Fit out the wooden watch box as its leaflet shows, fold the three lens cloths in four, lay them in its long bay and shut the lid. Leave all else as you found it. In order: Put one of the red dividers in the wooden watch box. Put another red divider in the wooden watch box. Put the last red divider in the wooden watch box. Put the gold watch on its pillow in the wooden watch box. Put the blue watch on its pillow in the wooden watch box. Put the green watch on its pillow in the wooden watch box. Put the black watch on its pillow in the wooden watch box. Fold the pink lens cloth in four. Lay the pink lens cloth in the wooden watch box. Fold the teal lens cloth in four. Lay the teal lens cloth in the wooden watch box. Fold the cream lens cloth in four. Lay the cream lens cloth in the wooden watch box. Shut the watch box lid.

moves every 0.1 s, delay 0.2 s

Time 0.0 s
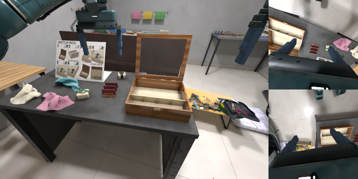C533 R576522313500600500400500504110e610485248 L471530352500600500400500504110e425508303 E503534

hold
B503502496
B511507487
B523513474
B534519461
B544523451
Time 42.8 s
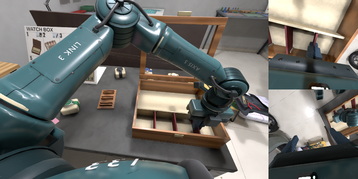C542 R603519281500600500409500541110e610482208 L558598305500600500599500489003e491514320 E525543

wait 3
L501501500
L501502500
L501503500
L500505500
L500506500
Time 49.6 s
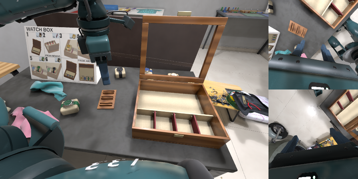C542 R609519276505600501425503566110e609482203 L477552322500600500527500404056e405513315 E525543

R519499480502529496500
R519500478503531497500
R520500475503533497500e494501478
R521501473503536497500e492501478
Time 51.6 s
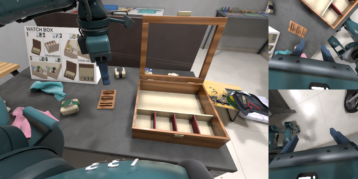C542 R640542218507600501590494456110e599503156 L477552322500600500527500404056e405513314 E525543

R496527490501535505500e501523490
R495527492501533505500e501522492
R495526494501532505500e501523493
R495525497500530505500e501520494
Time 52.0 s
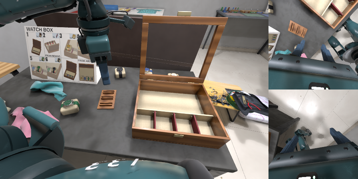C542 R639555212498600503549503413110e599515150 L477552322500600500527500404056e405513315 E525543

R494524499499527505500e502521495
R493522501499525504500e502521496
R493520502499524504500e502517498
R493518503499522504500e502515499
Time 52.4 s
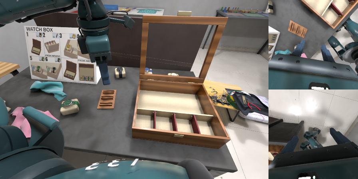C542 R637564211493600504514505401110e600522148 L477552322500600500527500404056e405513314 E525543

R494516503499519504500e502515499
R494514504499517504500e502514499
R494513504499515503500e502513500
R495511504499513503500e501511499
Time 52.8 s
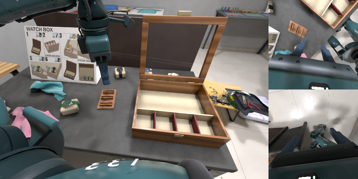C542 R634572212488599506483504402110e601529147 L477552322500600500527500404056e405513314 E525543

R496509503499511502500e502510501
R497508503499509502500e502507501
R497506503499507502500e502506501
R498504502500505501500e501504501
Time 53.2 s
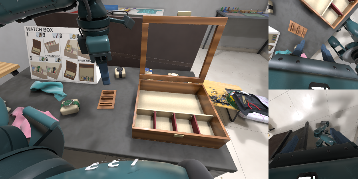C542 R632577214485599507465501407110e601534148 L477552322500600500527500404056e405513315 E525543

R498503501500503500500
hold
hold
hold
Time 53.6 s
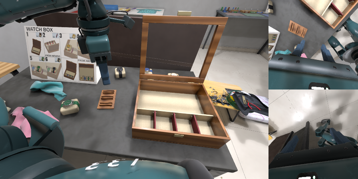C542 R631578215484598508458500409110e602536148 L477552322500600500527500404056e405513315 E525543

B500499501
B499496505
B498492512
B496487520
B495482527
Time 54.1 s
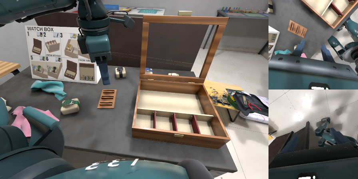C542 R631578215485599508458500409110e601536147 L477552322500600500527500404056e405513315 E525543

B494477533
B494473538
B493470544
B492467548
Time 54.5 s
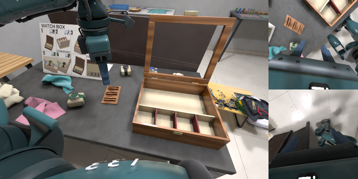C542 R631578215485599508458500409110e599536147 L477552322500600500527500404056e405513317 E525543

B491465552
B491464553
B491462555
B492462556
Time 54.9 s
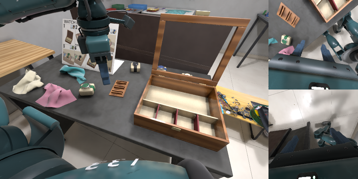C542 R631578215484599508458500409110e599536147 L477552322500600500527500404056e405513318 E525543

R501500500 B492462556
B492463554
B491465551
B492468548
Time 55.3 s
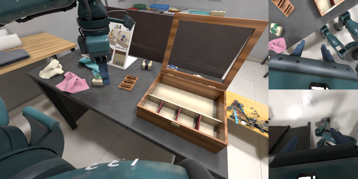C542 R631578215484599507458500409110e599536147 L477552322500600500527500404056e405513318 E525543

B493470543
B494473539
B494477533
B495482527
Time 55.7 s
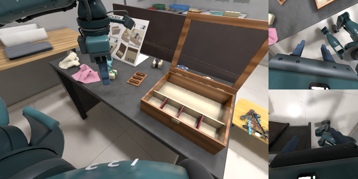C542 R631578215484599507458500409110e599536147 L477552322500600500527500404056e405513317 E525543

B496487520
B498492513
hold
B500499501
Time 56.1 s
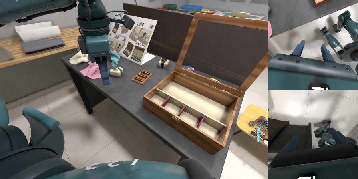C542 R631578215484598508458500409110e601536148 L477552322500600500527500404056e405513315 E525543

B499499501
B499498503
B499497505
B499496506
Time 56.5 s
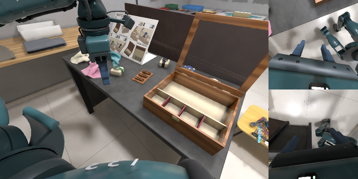C542 R631578215484599508458500409110e602536148 L477552322500600500527500404056e405513315 E525543

B499495507
B498494508
B498493510
B498493511
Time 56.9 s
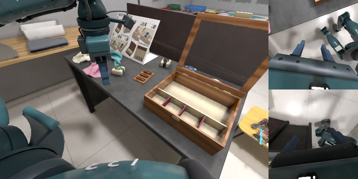C542 R631578215485599508458500409110e601536148 L477552322500600500527500404056e405513315 E525543

B498492512
B498492512
B498491513
B497491513
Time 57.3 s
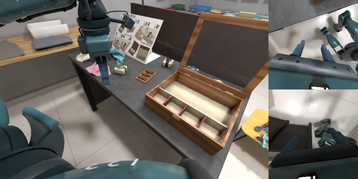C542 R631578215485599508458500409110e601536147 L477552322500600500527500404056e405513315 E525543

B497490514
B497490515
B497490516
B497489516
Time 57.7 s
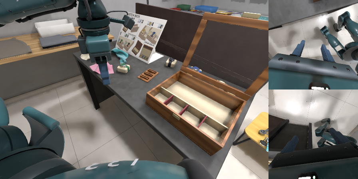C542 R631578215485599508458500409110e601536148 L477552322500600500527500404056e405513315 E525543

B497489515
B498489515
B498490515
B497490515
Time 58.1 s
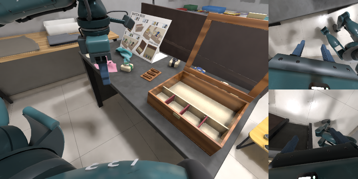C542 R631578215484598508458500409110e601536148 L477552322500600500527500404056e405513315 E525543

B497490515
B497490515
B498491514
B498491513
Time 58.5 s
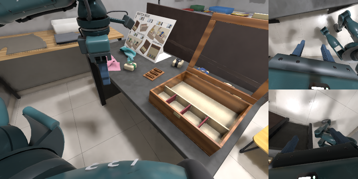C542 R631578215485599508458500409110e601536148 L477552322500600500527500404056e405513316 E525543

B498492512
B497492511
B498493510
B498494510
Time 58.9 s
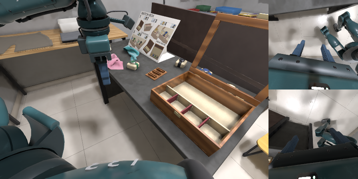C542 R631578215484598508458500409110e601536148 L477552322500600500527500404056e405513315 E525543

B499495509
B499495507
B499496505
B499497504
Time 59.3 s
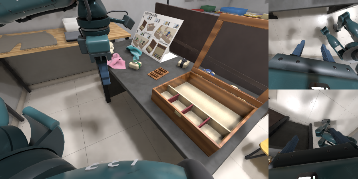C542 R631578215485599508458500409110e601536148 L477552322500600500527500404056e405513315 E525543

B499498503
hold
hold
hold
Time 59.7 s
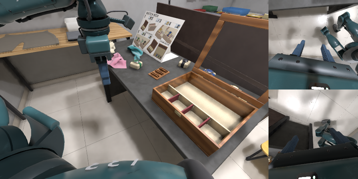C542 R631578215485599508458500409110e602536148 L477552322500600500527500404056e405513315 E525543

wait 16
E488500
E462498
E428497
E396495
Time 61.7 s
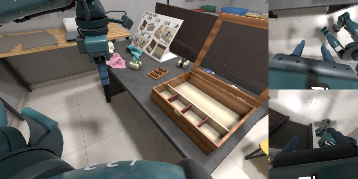C542 R631578218484599507460500408110e603536150 L475552321500600500529500404056e403513312 E524543

E371494
E359493
E360493
E377494
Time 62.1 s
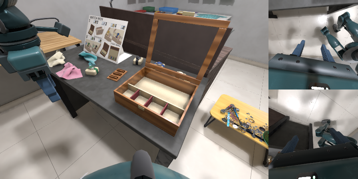C541 R624578274483599500503500400110e627536201 L438553301500600500567500426056e377513262 E499542

E405495
E441497
hold
hold
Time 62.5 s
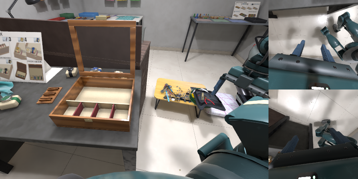C539 R586579328485599491552500414110e625537266 L411553261500600500595500468056e376514197 E469540

hold
hold
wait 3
B498497504
B494492513
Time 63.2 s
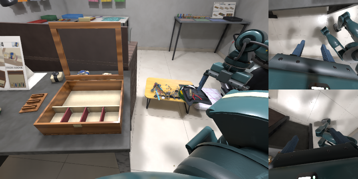C539 R579579333486599490557500418110e622537274 L409553255500600500597500475056e379514189 E466540

B489486523
B485480532
B481475540
B478471548
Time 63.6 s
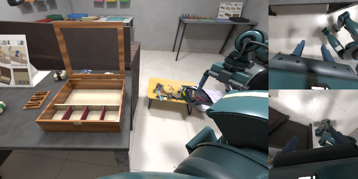C539 R579579333486599490557500418110e622537273 L409553255500600500597500475056e377514190 E466540

B476467553
B475464557
B474462560
B473462560
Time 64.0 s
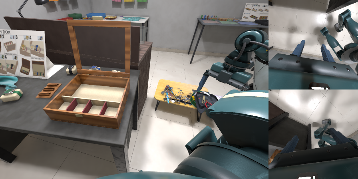C539 R580579333486599490557500418110e621537272 L409553255500600500597500475056e376514191 E466540

B474463558
B475465556
B477468552
B480472545
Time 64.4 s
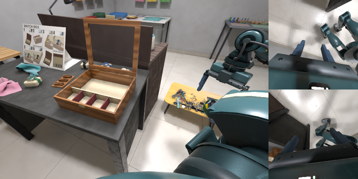C539 R579579333486599490557500418110e621537272 L409553255500600500597500475056e376514191 E466540

B483477538
B486482530
B490488521
B495494510
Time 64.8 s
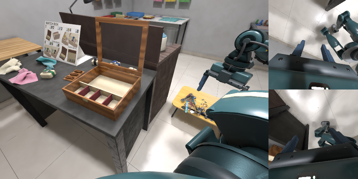C539 R579579333486598490557500418110e622537273 L409553255500600500597500475056e377514190 E466540

B499497504
B500495505
B500491511
B500485517
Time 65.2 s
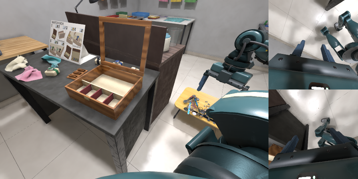C539 R580579333486599490557500418110e622537273 L409553255500600500597500475056e379514189 E466540

B500480522
B500476527
B500472532
B500469535
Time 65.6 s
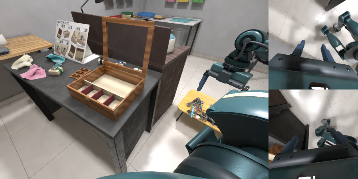C539 R579579333486599491557500418110e622537272 L409553255500600500597500475056e377514189 E466540

B500467538
B500465540
B500463542
B500462543
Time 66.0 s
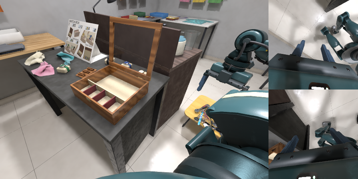C539 R579579333486599490557500418110e622537271 L409553255500600500597500475056e377514189 E466540

B501462544
B501463542
B501465541
B500467539
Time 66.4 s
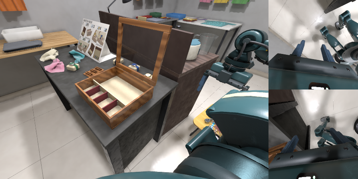C539 R579579333486598490557500418110e621537271 L409553255500600500597500475056e376514189 E466540

B500469536
B500471532
B500475528
B500479524
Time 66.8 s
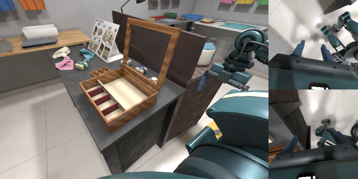C539 R579579333486598490557500418110e622537272 L409553255500600500597500475056e377514189 E466540

B500484519
B500489513
B500494508
hold
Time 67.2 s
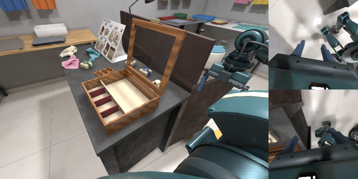C539 R579579333486598490557500418110e622537273 L409553255500600500597500475056e378514189 E466540

hold
hold
hold
R495503503500500500491
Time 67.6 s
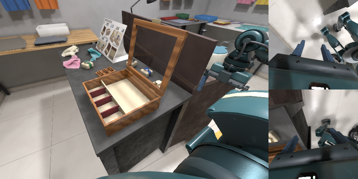C539 R579579333486599490557500418110e622537274 L409553255500600500597500475056e379514189 E466540

R489507506501500499476
R483511509501501498500
R480513511501501498469
R478514513501501498500
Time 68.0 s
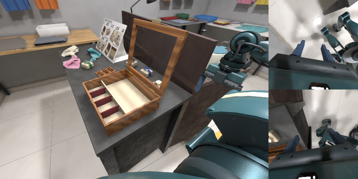C539 R576581335487599491557501418096e622537276 L409553255500600500597500475056e379514188 E466540

R478513515501500498483
R478510518501500499500
R479508522501500500496
R480507525
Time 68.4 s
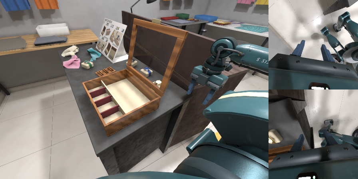C539 R567587341490599492556499417066e620536286 L409553255500600500597500475056e379514189 E466540

R481506526501500500497
R481504527
R481504527500500500496
R482504525
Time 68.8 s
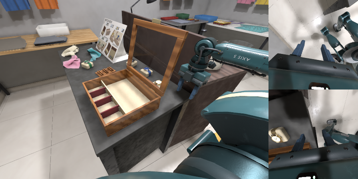C539 R558589351490599493556500417059e615536299 L409553255500600500597500475056e379514188 E466540

R484504522
R488503517
R491502513
hold
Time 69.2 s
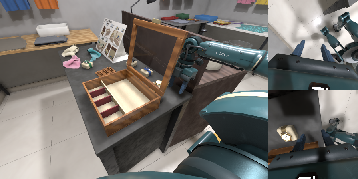C539 R551591362490599493556500417055e609538310 L409553255500600500597500475056e379514189 E466540

R499500502501500500503
hold
R500500500500500500496
hold
